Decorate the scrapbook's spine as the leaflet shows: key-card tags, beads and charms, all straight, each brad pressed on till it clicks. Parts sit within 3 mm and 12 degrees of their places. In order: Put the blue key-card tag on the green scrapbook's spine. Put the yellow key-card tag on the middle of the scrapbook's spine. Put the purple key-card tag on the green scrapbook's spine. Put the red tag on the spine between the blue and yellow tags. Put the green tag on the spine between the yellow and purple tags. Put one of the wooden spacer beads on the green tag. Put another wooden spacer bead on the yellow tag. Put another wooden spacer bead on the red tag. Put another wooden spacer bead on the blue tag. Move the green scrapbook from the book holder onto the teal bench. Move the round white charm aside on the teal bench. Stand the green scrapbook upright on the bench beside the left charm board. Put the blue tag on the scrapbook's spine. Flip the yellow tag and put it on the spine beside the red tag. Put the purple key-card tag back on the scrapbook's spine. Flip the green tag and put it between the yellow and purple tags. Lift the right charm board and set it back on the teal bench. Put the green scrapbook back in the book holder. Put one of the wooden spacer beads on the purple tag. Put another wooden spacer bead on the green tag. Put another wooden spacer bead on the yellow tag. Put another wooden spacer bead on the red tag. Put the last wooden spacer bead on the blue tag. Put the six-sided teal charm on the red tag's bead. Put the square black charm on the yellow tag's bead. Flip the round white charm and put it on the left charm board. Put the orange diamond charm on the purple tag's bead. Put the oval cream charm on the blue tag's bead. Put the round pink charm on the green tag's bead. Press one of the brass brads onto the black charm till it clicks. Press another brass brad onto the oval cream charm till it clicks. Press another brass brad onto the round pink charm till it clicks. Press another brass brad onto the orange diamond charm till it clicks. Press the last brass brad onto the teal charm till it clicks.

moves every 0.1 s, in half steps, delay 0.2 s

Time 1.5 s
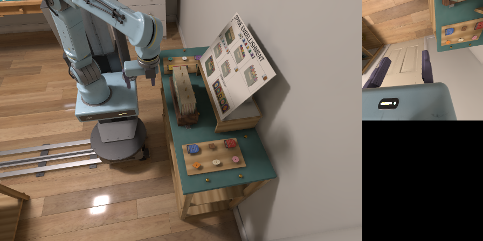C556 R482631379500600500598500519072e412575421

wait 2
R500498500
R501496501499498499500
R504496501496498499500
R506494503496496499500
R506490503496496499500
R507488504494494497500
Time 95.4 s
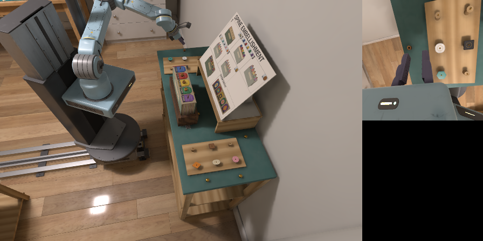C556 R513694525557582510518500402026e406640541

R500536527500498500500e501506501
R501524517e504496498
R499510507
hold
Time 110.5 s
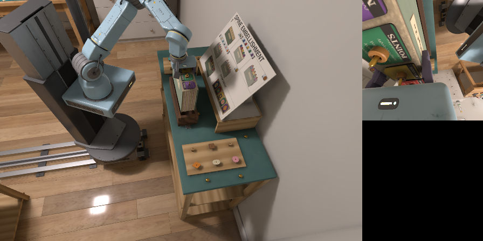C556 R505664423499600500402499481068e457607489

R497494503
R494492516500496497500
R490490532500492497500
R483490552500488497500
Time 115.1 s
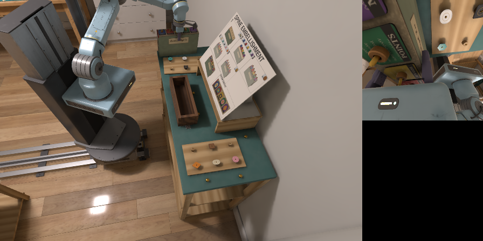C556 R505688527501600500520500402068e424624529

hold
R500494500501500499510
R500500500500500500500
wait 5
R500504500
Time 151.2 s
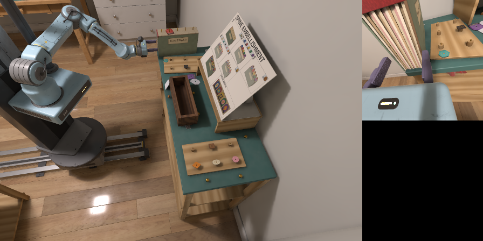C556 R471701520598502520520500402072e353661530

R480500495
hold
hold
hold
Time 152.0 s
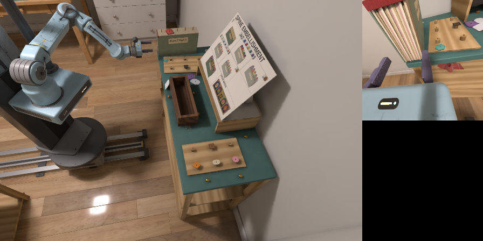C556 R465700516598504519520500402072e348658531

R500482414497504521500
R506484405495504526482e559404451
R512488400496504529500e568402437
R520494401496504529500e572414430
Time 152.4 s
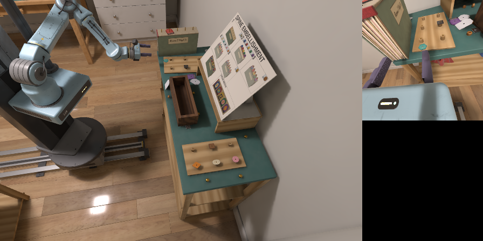C556 R465697500597519517517500402072e355644526

R527500403494504530500
R534504404496502531500
R537506406497502533500
R537508403497502533500
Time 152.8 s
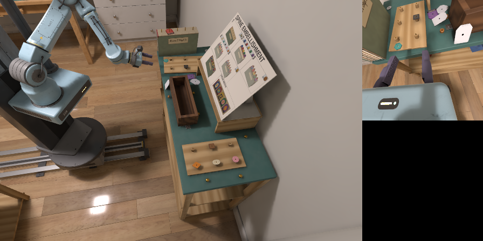C556 R470696479591540513515499401054e371625511

R534508409496502531500
R532506418496502529500
R525504431497502524500
R520504442498502520500
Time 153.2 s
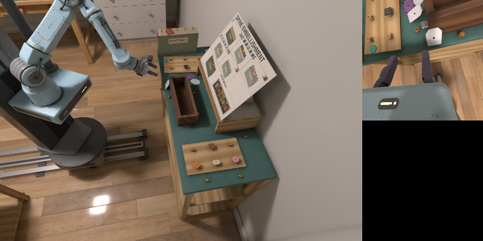C556 R477698459580560511513500401054e386615492

R514504461498500514500
R510502474499500510500
R504502487
hold
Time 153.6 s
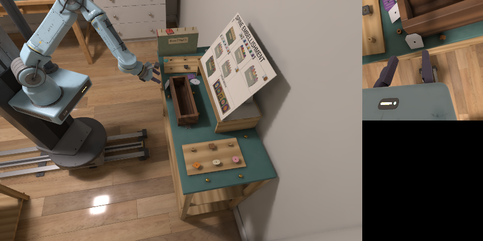C556 R482698447571570509513500401054e393610478

hold
hold
R501506501499500510500
R504512504497500519500
R506512503497500521500
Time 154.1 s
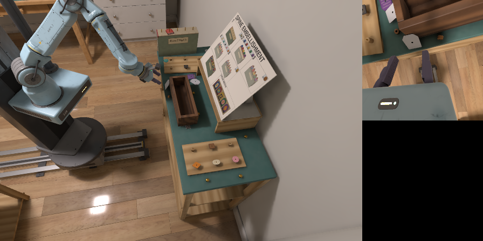C556 R482699446570570509513500401054e394610476

R506512503497498524500e513500480
R507512501498500526500
R506514503498500526500
R506512503497500524500
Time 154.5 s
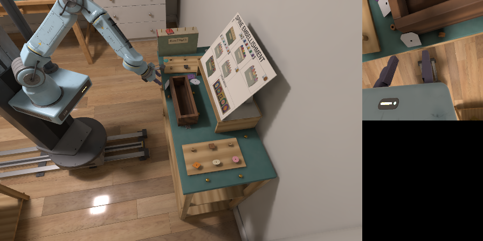C556 R483701447559580508513500401054e396609472

R506512500497500524500
R506514503497500524500
R506514500497500524500
R506514503497500524500
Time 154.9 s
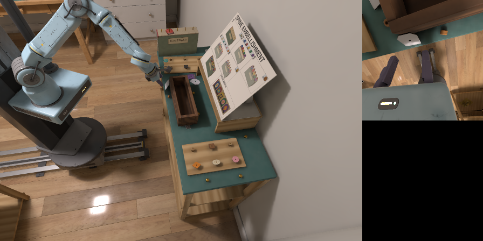C556 R485704448543590506514500401054e400614473

R507512501497500524500
R511516502498500517500
R514518502498500511500
R513518504
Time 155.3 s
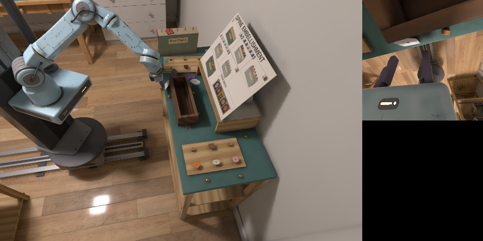C556 R486707448526597504514500401054e405621474

R514516502500500503500
R514514502
R511514502
R507508507
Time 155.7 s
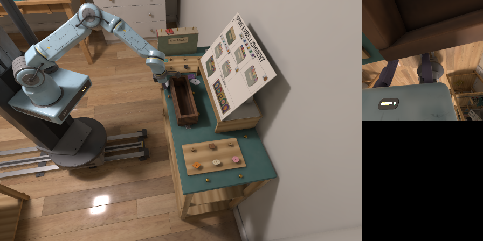C556 R489710448520598503514500401054e409627473

R503504508
R500500508
hold
hold
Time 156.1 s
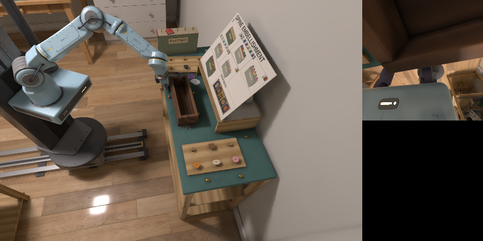C556 R491712450520598503513500401054e410629473

hold
R500500500500500500483
hold
hold
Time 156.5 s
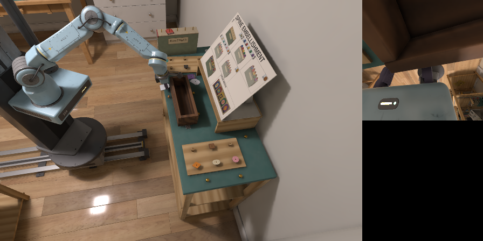C556 R491712450520598503514500401054e410629473

hold
hold
R496492499
R491482498
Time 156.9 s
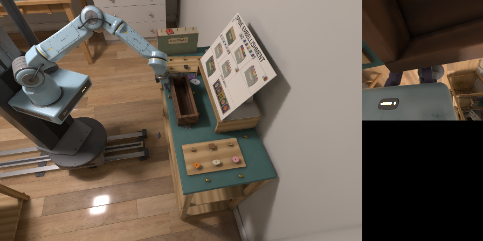C556 R491712450520598503514500401037e410629473

R491474498501500499500
R493472496501500496500
R492462490501498490500
R491450486502498486500
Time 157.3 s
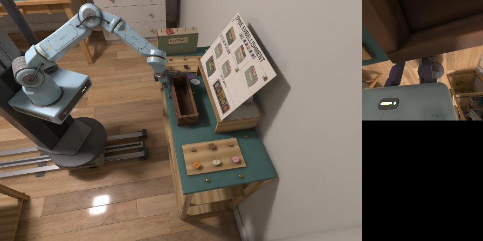C556 R490709450521598503513500401037e409626473

R493436475503498479500
R500428462506498473500
R510442439504498471500
R522464417504500471500
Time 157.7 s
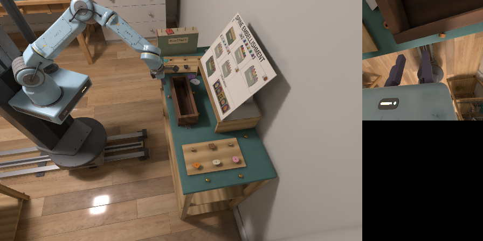C556 R488698446531595505515500401037e403616471

R530482405506498473500e512484430
R534490398506498473500
R535494396503498473500
R535494399503498473500
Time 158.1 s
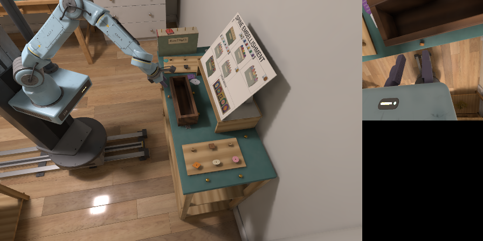C556 R492689430551586509516501401037e402608459

R534496398505498474500
R535496396505498474500
R535494396504498471500
R534496398504498471500
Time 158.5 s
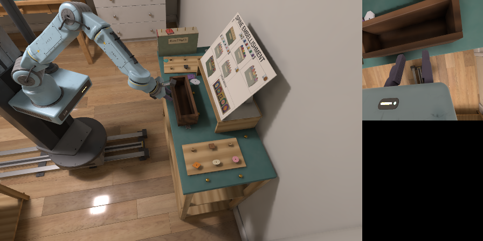C556 R499688407566574512517501402037e407610441

R534500404503498476500e525542425
R533506416503498479500
R534516433502498483500
R532526450502498489500
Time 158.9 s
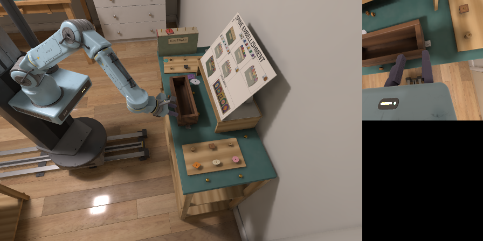C556 R507687385579559515518500402037e412617423

R530534473502498491500
R529542480
R528544487
R528544493
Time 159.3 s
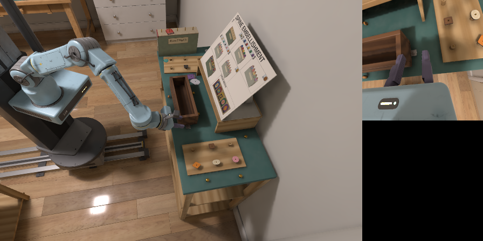C556 R514692374584551517520500402037e417628412

R525546493
R524546495
R522538496
R518528498
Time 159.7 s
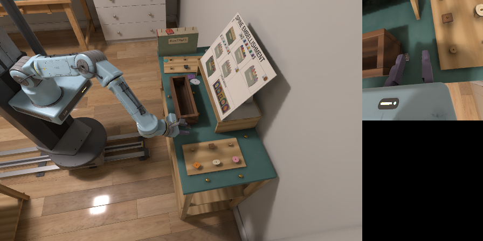C556 R520702372585551517520500402037e421639409

R510516498
R503506500
hold
hold
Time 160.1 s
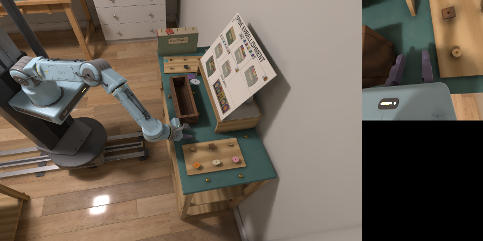C556 R524708371585551517520500402037e423646407

R486488498
R473476494
R459462492
R447456492500500500517
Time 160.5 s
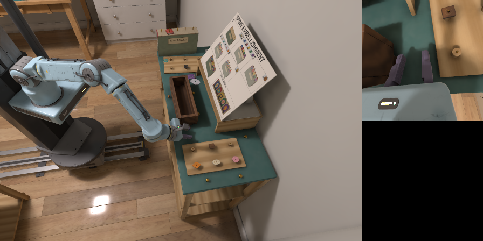C556 R523708371585551517520500402037e422645407

R438456503500500497500
R434464519501500496500
R433482544503500494500
R431496567502500491500
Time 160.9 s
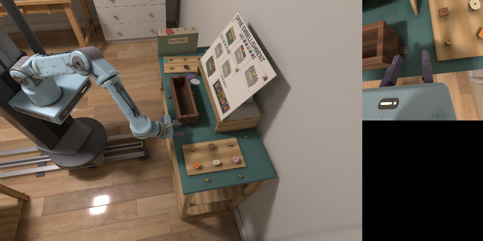C556 R512699370585549517520500402050e417631408

R430504580501500490500e478450548
R434506581501500490500
R436508582501500490500
R439512585502500489500
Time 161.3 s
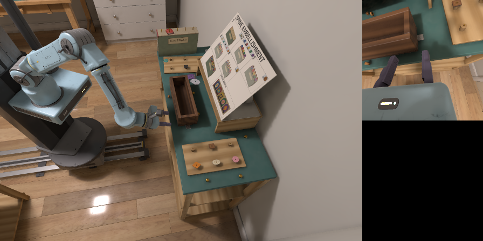C556 R496697382588544517519500402054e412618416

R446518586504500487500
R452522589504500484500
R456526590503500481500
R460530591503498481500
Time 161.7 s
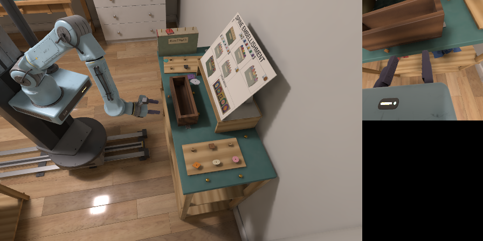C556 R483699401592536518519500402054e408612424

R462532590503498481500
R463532594503500481500
R464530589503500481500
R464528584503500481500
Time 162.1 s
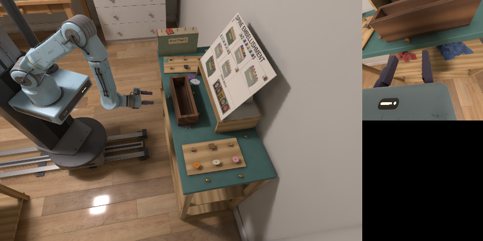C556 R474706421596522519520500402054e412616429

R471524571504500484500
R476520559504500487500
R482514543501498490500
R488510527501498493500
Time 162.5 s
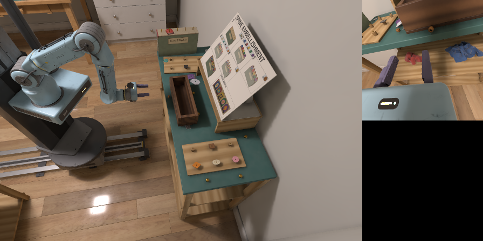C556 R466712439598509519519500402054e418626432

R496504513
R499502504
hold
hold
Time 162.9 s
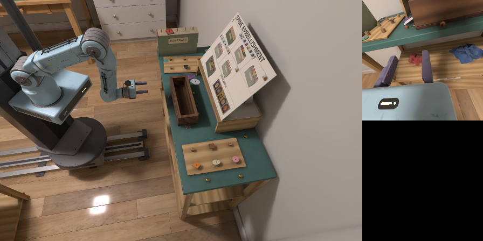C556 R464714446598504520520500402054e421631432

hold
R500502500
R500508500e500508497
R500516500e500516497
R500524500e500522500
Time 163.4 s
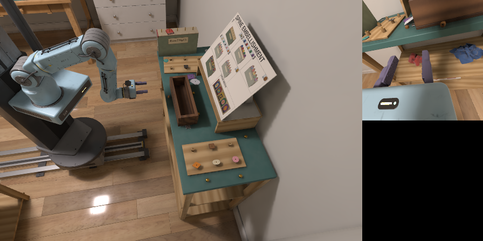C556 R464714446598504520520500402054e421631432

R500528500e500528500
R500534500e500534500
R500540500e500540500
R500546500e501546501
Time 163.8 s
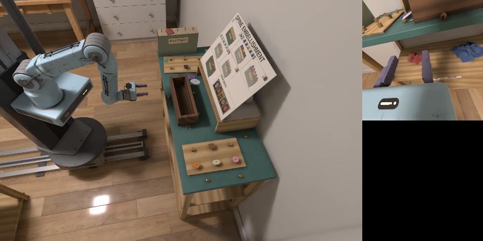C556 R464720446598504520520500402054e421636432

R500550500e504550498
R500550500e504550498
R500544500e501544499
R500538500e499538501
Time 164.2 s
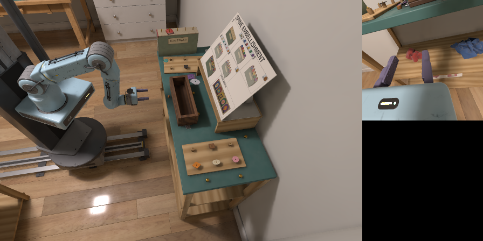C556 R464731446598504520520500402054e421646431

R500540500e500540500
R500538500e500538500
R500540500e500540500
R500538500e499538501
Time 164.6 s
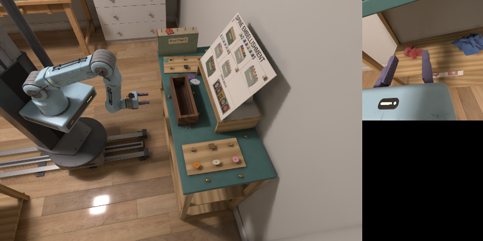C556 R464740446598504520520500402054e422656431

R500540500e500540500
R500540500e500540500
R500540500e500538500
R500538500e499538501
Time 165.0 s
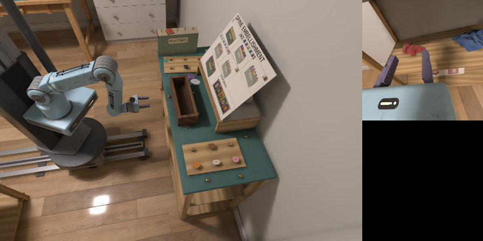C556 R464748446598504520520500402054e422664431

R500542500e500540500
R500542500e500542500
R500538500e500538500
R500538500e500538500
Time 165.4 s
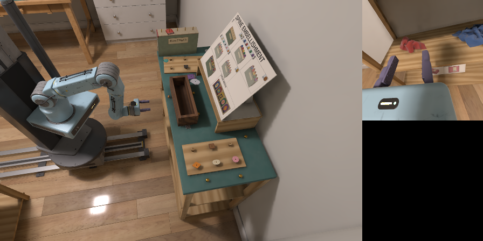C556 R464757446598504520520500402054e421673432

R500540500e500540500
R500540500e500540500
R500538500e500538500
R500538500e500538500
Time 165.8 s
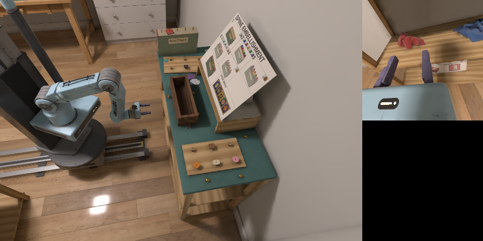C556 R464766446598504520520500402054e422682431

R500540500e500538500
R500540500e500538500
R500538500e500538500
R500536500e500536500
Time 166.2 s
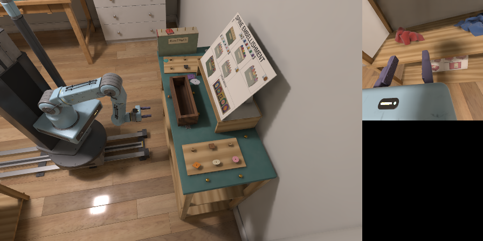C556 R464775446598504520520500402054e422691431

R500536500e500536500
R500536500e500536500
R500536500e500536500
R500536500e500536500
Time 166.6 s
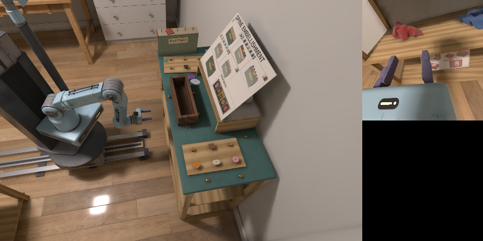C556 R464783446598504520520500402054e422699431

R500538500e500538500
R500538500e500538500
R500540500e500540500
R500538500e500538500
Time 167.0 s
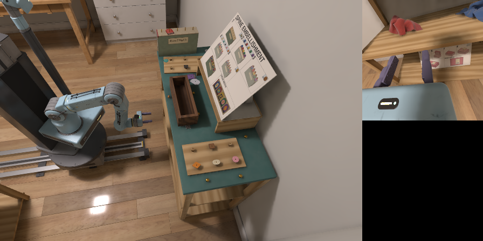C556 R464791446598504520520500402054e422707431

R500536500e499536501
R500538500e500538500
R500540500e500540500
R500536500e499536499
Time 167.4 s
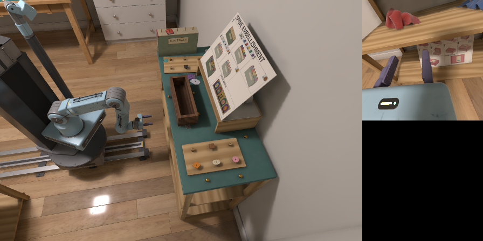C556 R464799446598504520520500402054e421715432

R500540500e500538500
R500538500e500538500
R500534500e499532501
R500528500e494528503
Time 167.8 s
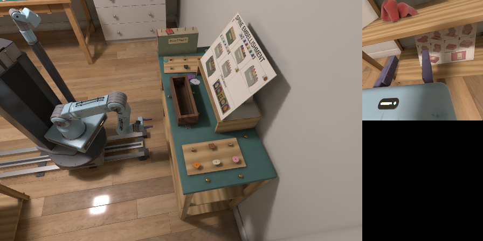C556 R464808446598504520520500402054e421724431

R500522500e496520502
R500514500e497514500
R500508500
hold
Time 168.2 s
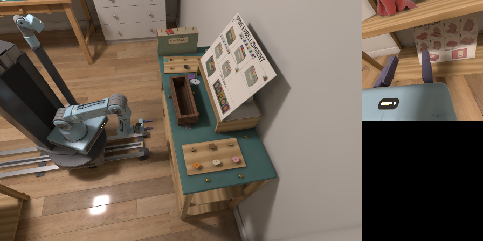C556 R464813446598504520520500402054e421730432

hold
hold
R495510509498500509500
R490522520495502517500
R484532532495500526500
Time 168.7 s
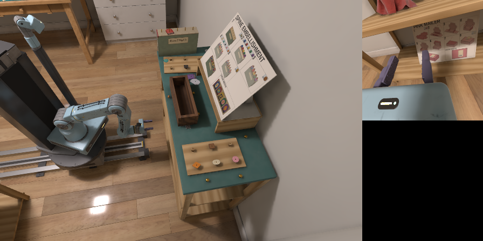C556 R464814446598504520520500402054e421731432

R481542539494500533500
R478544542492500536500
R475546545493502537500
R475546545492502539500
